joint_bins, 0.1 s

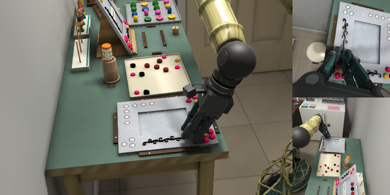R joints 120 -1 81 118 89 77 -69, 481 268 857, 41 6 -91, 14 -99 0, 17. Torso joints 423. Camera 409 1018 1510, 20 -79 -58, -98 -20 -6

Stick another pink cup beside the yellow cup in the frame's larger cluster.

128 128 128 128 128 128 128 44 128
